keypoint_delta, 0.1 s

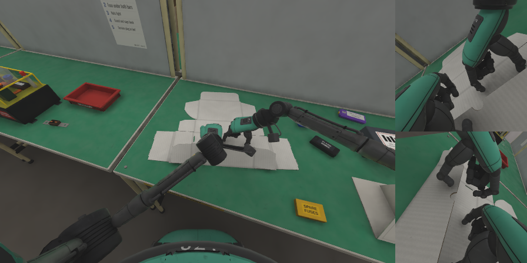R 160 513 367, 0 100 1, -97 0 25, 52, tips 14 2 124, 14 94 125, 6 44 74, -10 40 66, -22 39 59. L 66 484 342, 2 98 21, -12 21 -97, 28, tips 20 -17 107, 16 -76 108, 6 -44 74, -10 -40 66, -22 -39 60. Base. Head 0 46. Camera 530, 0 77 64, 100 0 0

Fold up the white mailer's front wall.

R506518501505500496496501498t500495500i500496501m500500501r500500500l500500500 L495513511499499504497501495t494499500i500500500m500500499r500500500l500500500 B500500500 E500500
